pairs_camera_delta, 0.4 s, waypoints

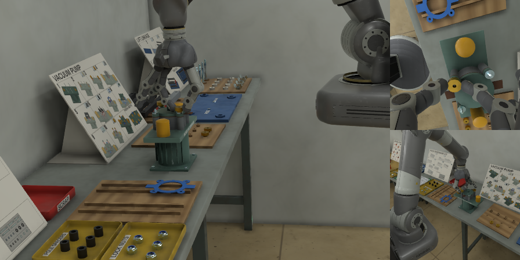R -44 -71 1568, 5 96 28, -89 -8 46, 21, tips 0 -24 176, 30 108 169, 0 20 178, -30 108 169. Base. Camera 541, -6 -96 -27

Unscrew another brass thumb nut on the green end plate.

position x=+0 y=+0 z=+0 rotation rx=-2.9 ry=-46.4 rz=-13.3 grip=-15 thumb thumb_x=+0 thumb_y=+2 thumb_z=-1 index index_x=+0 index_y=+0 index_z=+0 middle middle_x=+0 middle_y=-4 middle_z=-1 ring ring_x=+0 ring_y=+0 ring_z=+0 | base forward=+0 left=+0 turn_left=+0.0
